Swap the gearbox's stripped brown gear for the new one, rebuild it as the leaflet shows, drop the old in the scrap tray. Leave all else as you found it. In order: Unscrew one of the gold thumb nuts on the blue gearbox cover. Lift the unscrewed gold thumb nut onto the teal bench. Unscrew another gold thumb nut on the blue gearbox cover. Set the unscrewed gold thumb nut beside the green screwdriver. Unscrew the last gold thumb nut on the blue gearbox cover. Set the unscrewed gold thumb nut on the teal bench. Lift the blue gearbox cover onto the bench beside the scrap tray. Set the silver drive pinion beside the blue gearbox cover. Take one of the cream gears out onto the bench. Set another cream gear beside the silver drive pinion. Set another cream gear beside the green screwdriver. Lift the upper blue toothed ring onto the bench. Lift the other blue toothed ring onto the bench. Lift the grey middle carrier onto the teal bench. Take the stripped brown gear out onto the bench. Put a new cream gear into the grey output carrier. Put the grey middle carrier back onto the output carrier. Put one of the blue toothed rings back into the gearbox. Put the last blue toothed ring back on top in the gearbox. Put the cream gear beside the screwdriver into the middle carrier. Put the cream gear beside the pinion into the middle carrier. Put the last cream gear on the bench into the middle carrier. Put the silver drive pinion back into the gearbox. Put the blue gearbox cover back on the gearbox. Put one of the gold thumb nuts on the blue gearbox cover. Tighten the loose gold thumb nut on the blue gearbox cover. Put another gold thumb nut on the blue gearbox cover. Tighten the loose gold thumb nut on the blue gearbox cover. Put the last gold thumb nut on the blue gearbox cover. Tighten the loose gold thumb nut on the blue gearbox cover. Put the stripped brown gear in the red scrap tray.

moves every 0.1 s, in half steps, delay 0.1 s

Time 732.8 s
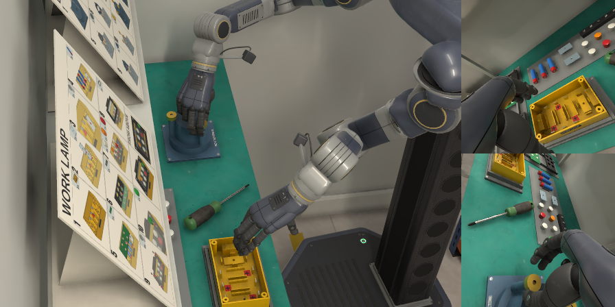C544 R492815597500600500468500405037t514518625i524570625m507569626r490540566l479539560e542778684 L526801501500600500596500527096t515512623i521394624m504394625r487393622l472396602e571795562

R511498483t502505499
R505498482t501506499e487496494
R498500482t500508499e483494493
R491500484
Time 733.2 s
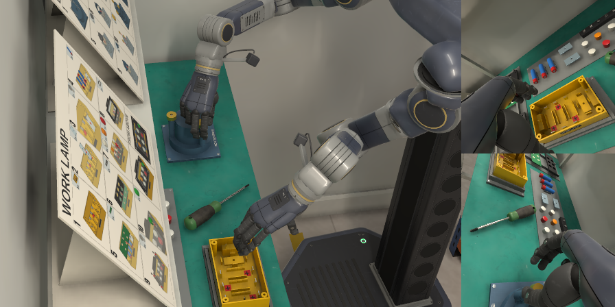C544 R493815594500600500468500405034t517520624i524570625m507569626r490540566l479539560e541778683 L526801501500600500596500527096t515512623i521394624m504394625r487393622l472396602e571794562

R486498488t498507499
R482498495t496507499
R477498502
R478498507t492503500
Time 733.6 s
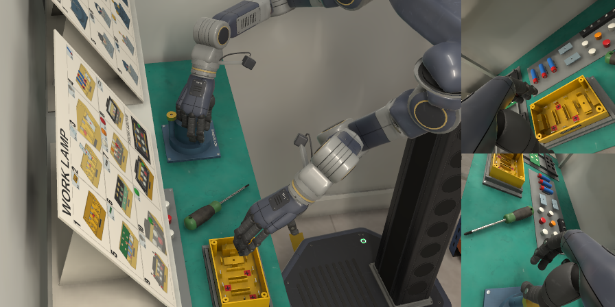C544 R491815592500600500468500405028t521526624i524570625m507569626r490540566l479539560e538777681 L526801501500600500596500527096t515512623i521394624m504394625r487393622l472396602e571795562

R481500514t491499501
R486502517t492495501
R491502521t493492501
R497502522t495490501
